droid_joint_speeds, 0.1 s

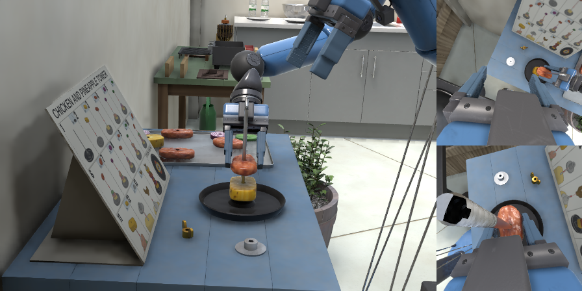R joints -23 25 54 38 -60 -70, 558 121 103, 11 63 -77, 98 -18 0, 55. L joints 17 8 128 6 -109 -8, 504 325 339, 46 5 -88, 10 -99 0, 94. Torso joints 820. Base. Camera 778 1197 474, -14 -94 -30, -99 14 3

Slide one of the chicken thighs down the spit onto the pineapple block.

[0.01, 0.14, -0.52, 0.16, 0.29, -0.30, 0.44, 0.00, 0.00, 0.01, 0.00, 0.00, 0.00, 0.00, 0.000, 0.000, 0.000, 0.00]
